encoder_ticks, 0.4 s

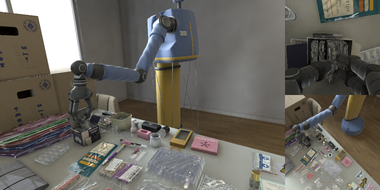R joints 20 38 56 65 11 -102 -5, 455 -1093 122, 3 -9 -100, 36 -93 9, 5, tips 0 -13 176, 15 15 177, -15 14 178. Torso joints 815. Camera 1287 -1219 444, -83 49 -26, 53 85 -6
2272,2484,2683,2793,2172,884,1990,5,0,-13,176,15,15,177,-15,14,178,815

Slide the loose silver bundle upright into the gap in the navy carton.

2269,2474,2689,2775,2172,914,1988,0,0,-6,173,15,11,176,-15,8,176,815
